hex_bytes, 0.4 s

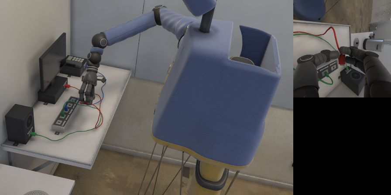R -181 1115 1487, -4 71 -70, -26 -69 -68, 6, tips 0 -18 160, 15 1 159, -15 18 161. Base. Camera 1289, 7 57 82, 99 -13 0

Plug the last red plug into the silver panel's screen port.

78156A54B5ED8F1D0BFFF800800800800800800800800800800800800
